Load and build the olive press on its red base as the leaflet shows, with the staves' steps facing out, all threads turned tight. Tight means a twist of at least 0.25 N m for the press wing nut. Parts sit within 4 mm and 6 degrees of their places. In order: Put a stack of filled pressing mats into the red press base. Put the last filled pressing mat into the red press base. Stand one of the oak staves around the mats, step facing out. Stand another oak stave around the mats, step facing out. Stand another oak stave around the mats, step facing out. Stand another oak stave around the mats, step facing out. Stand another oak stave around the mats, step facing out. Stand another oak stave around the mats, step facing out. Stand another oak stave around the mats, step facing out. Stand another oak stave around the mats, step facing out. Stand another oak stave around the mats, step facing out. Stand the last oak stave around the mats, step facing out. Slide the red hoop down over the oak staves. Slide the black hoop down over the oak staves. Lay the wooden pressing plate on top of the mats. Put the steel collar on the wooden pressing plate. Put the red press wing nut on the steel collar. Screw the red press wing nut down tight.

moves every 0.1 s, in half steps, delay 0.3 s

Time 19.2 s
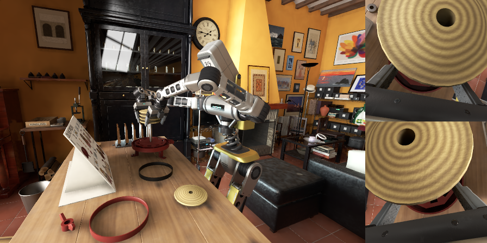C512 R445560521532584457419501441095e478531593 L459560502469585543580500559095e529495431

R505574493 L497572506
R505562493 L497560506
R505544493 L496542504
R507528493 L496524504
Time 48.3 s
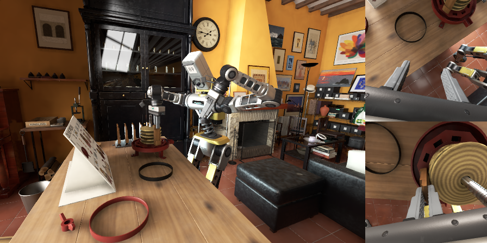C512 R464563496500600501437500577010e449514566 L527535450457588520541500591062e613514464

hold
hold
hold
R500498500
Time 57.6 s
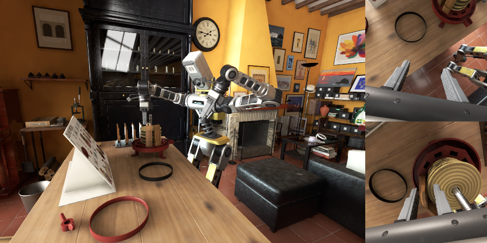C512 R445556495500600500474500597029e450511566 L527535450457588520541500591062e613514464

R451502622500416502500
R463508625500416502500
R480518627502414500500
R500530625502412500500
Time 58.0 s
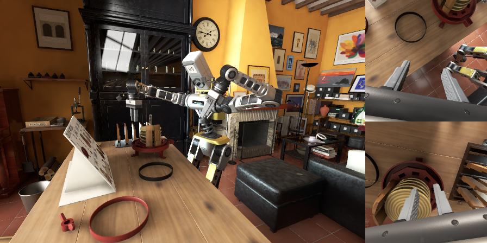C512 R426556514500600500424500565029e439512584 L527535450457588520541500591062e613514464

R519540615502416500500e497522621
R531542597502426500500
R530534567502448498500
R520524538502468498500
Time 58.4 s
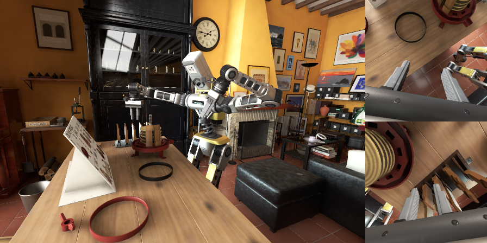C512 R421560541499600500400499506029e432516612 L527535450457588520541500591062e613514464

R510512515
hold
R500500500500500500500
hold
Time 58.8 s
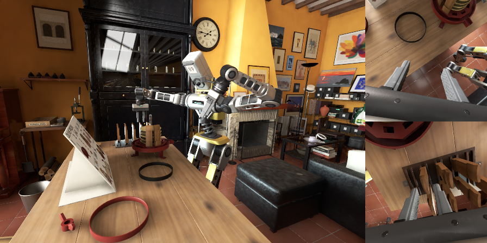C512 R426567557500600500406500465029e433520628 L527535450457588520541500591062e613514464

R500504500
R500514500
R498526500
R498538500
R500542500
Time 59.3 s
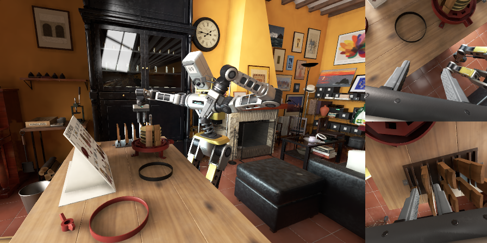C512 R427568557500600500407500463029e433521629 L527535450457588520541500591062e613514464

R500530500
R500514500500500500471
R500504500
R500502500
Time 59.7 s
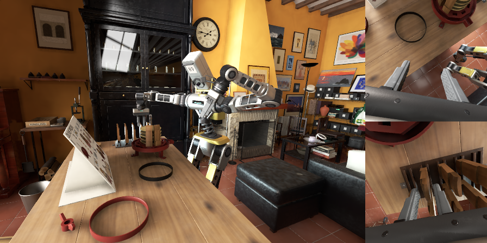C512 R427575558500600500407500463029e433523629 L527535450457588520541500591062e613514464

hold
R500496500
R500478500
R506452495500502500500
R523422485500506500500
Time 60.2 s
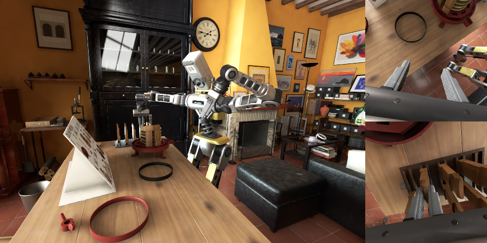C512 R427577558500600500407500463010e433524629 L527535450457588520541500591062e613514464

R546406475500512500500
R572416460500520500500e499454456
R591438448500524500500e500456442
R604468442500524500500e502462429
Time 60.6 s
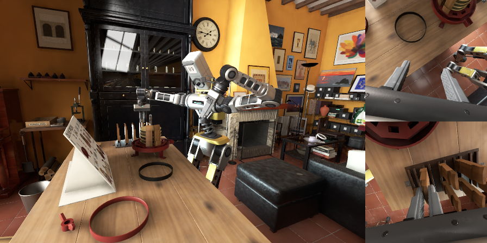C512 R430564556500600500406500467010e433521628 L527535450457588520541500591062e613514464

R606490444500522498500e504470427
R593500453500518498500
R575500466500514498500
R557502474500512500500
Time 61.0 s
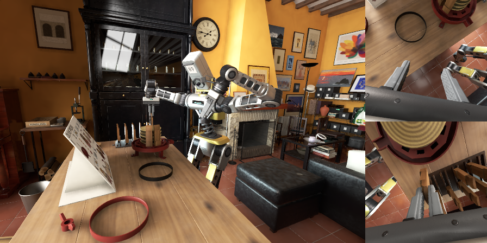C512 R448553546499600500402499481010e433512615 L527536450457588520541500591062e613514464

R551500470500512500500
R565500449498516500500
R574500421498520498500
R563500398500522500500
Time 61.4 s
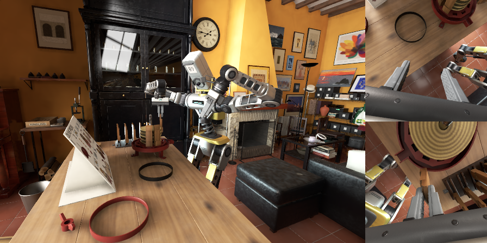C512 R466553537499600501400500494010e435507603 L527535450457588520541500591062e613513464

R540500389500522500500
R511500396498520500500
R483500419498518500500
R453500461498518500500
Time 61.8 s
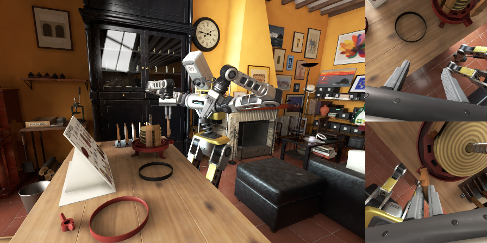C512 R479553522500600501400500507010e442504583 L527535450457588520541500591062e613513464

R441506492498514500500
R454516505500508500500
R478522504500504500500e491506511
R492514501e497500506
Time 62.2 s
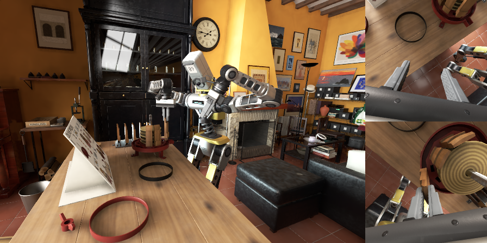C512 R475553505500600500403500523010e449505571 L528536450457588520541500591062e613513464

hold
hold
hold
R500500502
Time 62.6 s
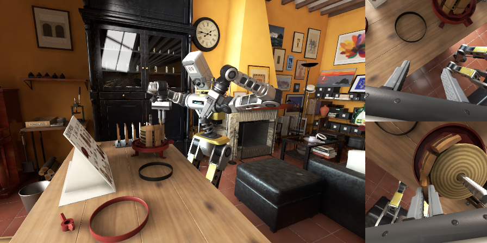C512 R471557506500600500403500525010e446506574 L527536450457588520541500591062e613514464

R500504504
R500508504
R500510502
R500512500
R500512500
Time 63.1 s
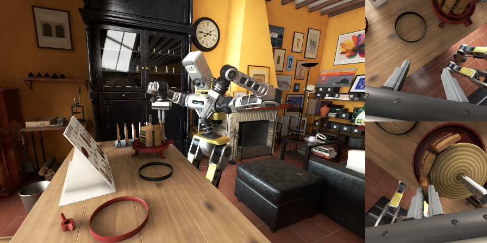C512 R471557506500600500403500525010e446506574 L527535450457588520541500591062e613514464

R500512500
R500510500
R500510500
R500512500
